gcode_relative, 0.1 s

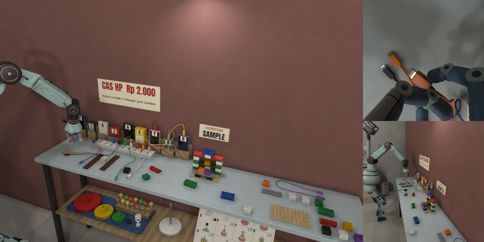R 435 -313 62, 15 22 -96, 69 -72 -5, 23, tips 0 28 99, 15 6 131, -13 5 132. Base. Camera -866 -1158 829, 91 13 -39, 15 -99 4

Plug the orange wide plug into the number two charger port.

G91 G1 X0.3 Y0.2 Z0.1 A0.0 B0.0 C0.0 S7.6
